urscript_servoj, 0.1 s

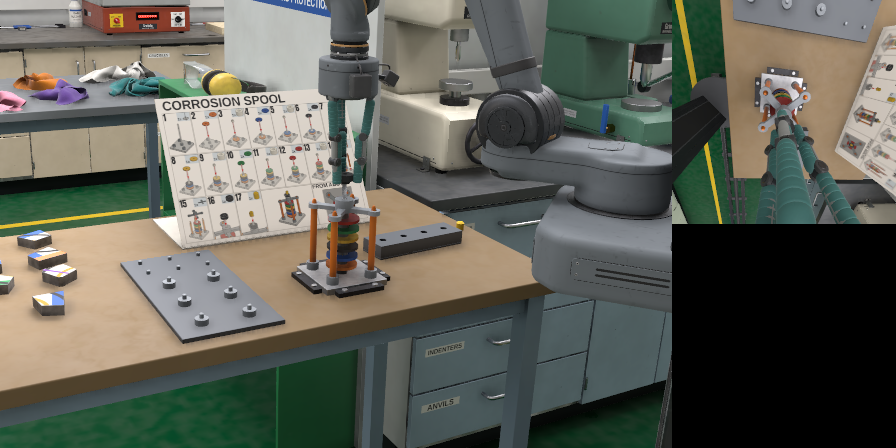R joints -1 14 14 113 -17 63 -130, 518 -65 995, -1 1 -100, 99 17 -1, 27. Torso joints 755. Camera -2 1298 1401, 35 -88 -32, -93 -37 3
servoj([-0.0176, 0.2465, 0.2441, 1.9708, -0.2882, 1.0946, -2.2719])
rq_move(201)
set_torso([0.755])

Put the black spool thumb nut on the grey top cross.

servoj([-0.0225, 0.2511, 0.2661, 1.9960, -0.2690, 1.0386, -2.2550])
rq_move(216)
